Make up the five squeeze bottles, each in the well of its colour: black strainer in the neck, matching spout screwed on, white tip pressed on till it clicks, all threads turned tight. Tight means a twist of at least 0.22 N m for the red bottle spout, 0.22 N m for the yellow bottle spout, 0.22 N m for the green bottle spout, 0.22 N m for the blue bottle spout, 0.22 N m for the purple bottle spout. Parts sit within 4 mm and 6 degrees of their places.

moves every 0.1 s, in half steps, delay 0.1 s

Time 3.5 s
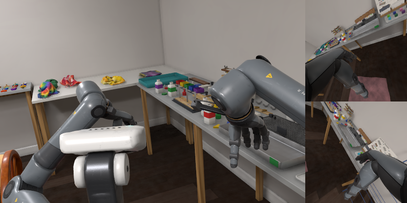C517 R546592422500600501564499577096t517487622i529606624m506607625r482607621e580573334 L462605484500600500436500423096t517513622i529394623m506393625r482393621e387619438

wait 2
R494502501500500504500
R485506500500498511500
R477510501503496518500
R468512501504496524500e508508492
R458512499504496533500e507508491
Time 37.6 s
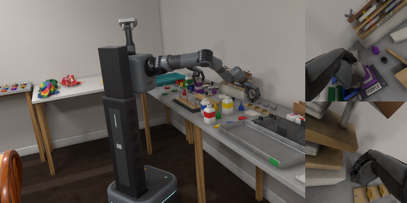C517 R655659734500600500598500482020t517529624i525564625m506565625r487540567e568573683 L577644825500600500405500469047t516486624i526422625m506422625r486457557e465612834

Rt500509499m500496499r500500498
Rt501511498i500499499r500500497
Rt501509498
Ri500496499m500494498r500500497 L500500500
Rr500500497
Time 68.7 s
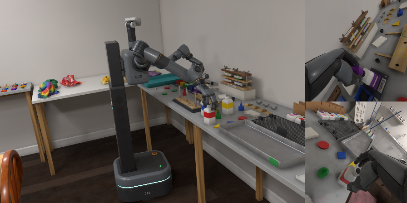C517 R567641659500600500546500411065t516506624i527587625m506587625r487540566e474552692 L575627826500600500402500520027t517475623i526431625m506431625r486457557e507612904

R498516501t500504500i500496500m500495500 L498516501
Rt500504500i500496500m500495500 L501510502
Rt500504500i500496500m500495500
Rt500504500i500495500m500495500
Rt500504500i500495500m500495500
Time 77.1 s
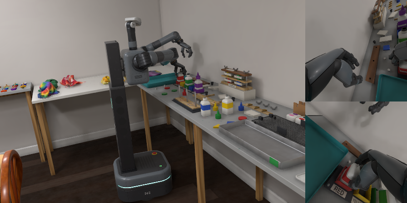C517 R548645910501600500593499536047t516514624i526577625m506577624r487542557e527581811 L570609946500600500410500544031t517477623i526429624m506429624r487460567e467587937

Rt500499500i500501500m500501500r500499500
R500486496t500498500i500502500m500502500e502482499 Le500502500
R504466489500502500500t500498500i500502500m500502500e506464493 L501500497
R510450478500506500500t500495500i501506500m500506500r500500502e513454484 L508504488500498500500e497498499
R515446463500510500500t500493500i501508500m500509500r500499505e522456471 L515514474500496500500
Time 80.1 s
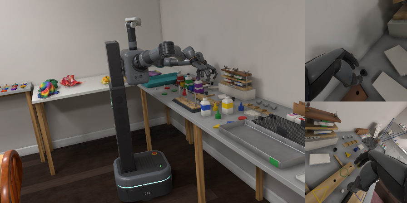C517 R576623756501600500561500420066t516505624i527588625m506588625r487540566e512557700 L612651876500600500400500494031t517477623i526430624m506429624r487460567e504610909

R487512370499532498500
R484514372497530499500
R482514373498530501500
R480512374500530500500
R480510378500528500500
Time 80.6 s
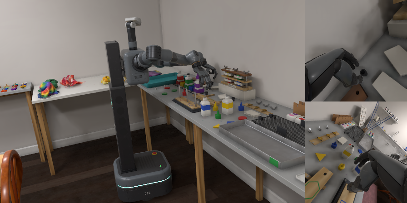C517 R571627718500600500533500406066t516505624i527588625m506588625r487540566e487560691 L612651876500600500400500494031t517477623i526430624m506429624r487460567e504610909

R479512396498524501500
R481514417498520501500
R489512444499514498500e479508496
R492510466499508498500e488506498
R496504486e496502500
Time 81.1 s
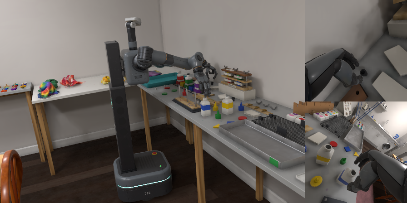C517 R567630696501600500516500401066t516505624i527588625m506588625r487540566e480560689 L612651876500600500400500494031t517477623i526430624m506429624r487460567e504610909

hold
hold
R500500500
R500502500
R500518500 L500510496
R501538502501502502500 L501520493
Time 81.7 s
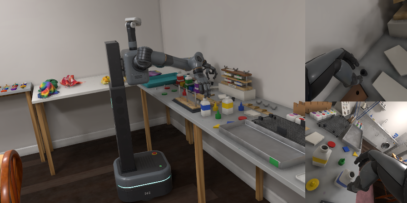C517 R567631694501600500515499401066t516505624i527588625m506588625r487540566e479560689 L612651876500600500400500494031t517477623i526430624m506429624r487460567e504610909

R501556502 L503534492
R501564502t501502500i500498500m500497500 L505538496t500498500i500502500m500502500
R500554500t501505500i500496500m500495500 L501532497t500496500i500504500m500505500
R500534500 L499520498
R498514501t500504500i500496500m500495500 Li500504500m500505500
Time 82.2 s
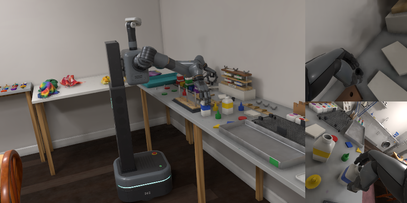C517 R567644694500600500514500401063t517507624i527586625m506586625r487540566e485561690 L613659874500600500400500494028t517476623i525431624m506431624r487460567e504613907

R498504501t500504500i500496500m500495500 Lt500497500i500504500m500505500
Rt500504500i500496500m500495500 Li500504500m500505500
Rt500504500i500495500m500495500 Lt500497500i500504500m500505500
Rt500504500i500495500m500495500 Lt500502500i500505500m500499500
Rt500499500i500495500m500499500 Lt500497499i500501499m500501499
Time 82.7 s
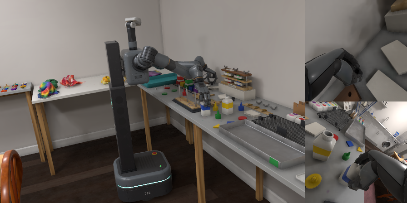C517 R567646694500600500514500401051t517512624i527580625m506579625r487540566e485561690 L613660874500600500400500494019t517473623i525437625m506438625r487460567e504614907

Rt500501500i500499500m500499500 Lt500492498i500501499m500503498r500500498
R500496500t500506499i500498499m500498499r500500499 Lt501489498i500501499m500504498r500500497
R502484506500498500500t500511499i500497499m500495498r500500497 Lt501493499m500503499
R506468513500496500500t501512499i500496499 L498498501r500500497
R510452522500492500500t501512499i500494500m500494499r500500497 L495484504500502500500t500495499i500503499m500504499r500500497
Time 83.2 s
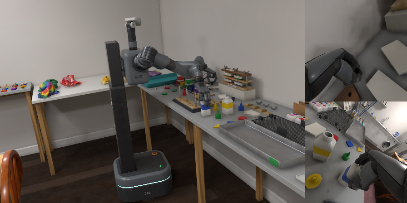C517 R567645694500600500514500401048t517513623i526578624m506578625r487540565e485561690 L613660874500600500400500494018t517471623i525437624m506438624r487460564e504614907

R515440535500488500500r500500497 L488466507500504500500
R524442555500482500500m500494499 L477450512500510500500t500493499i500504499r500500497
R531448576500476500500r500500497 L465446520500516500500
R536454593498470501500 L446452532500526500500t501492498m500504498r500500497
R539456605500466500500r500501497 L425460543498534501500t501491498i500504499m500505498r500499498
